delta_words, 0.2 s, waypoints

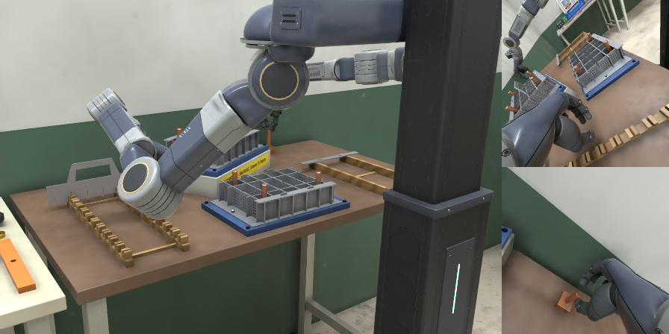R 65 406 1787, -5 100 8, -55 -10 83, 27, tips 15 26 124, 23 67 126, 7 68 125, -10 40 66, -22 39 59. L -214 428 1196, 0 100 0, -82 0 -57, 19, tips 15 -30 124, 24 -64 125, 6 -64 125, -10 -41 66, -21 -39 59. Base. Camera 505, 0 30 95, 100 0 0

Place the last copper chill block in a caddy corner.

R down 25 tipaway 0 close 13t500505500i500492500m500493500r500500500l501499499 L right 0 tipaway 0 open 1t500499500i501500500m500500499r500500500l500500500
